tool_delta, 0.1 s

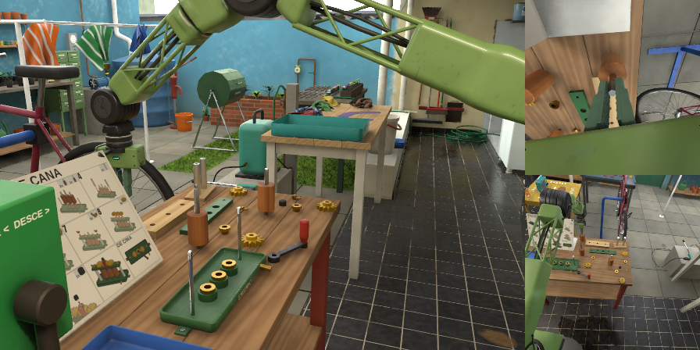R -355 401 1118, 0 100 0, -98 0 18, 11. Base. Camera 524, 0 29 96, 100 0 0

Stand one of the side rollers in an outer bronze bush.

R500500473500500500489 B500500500
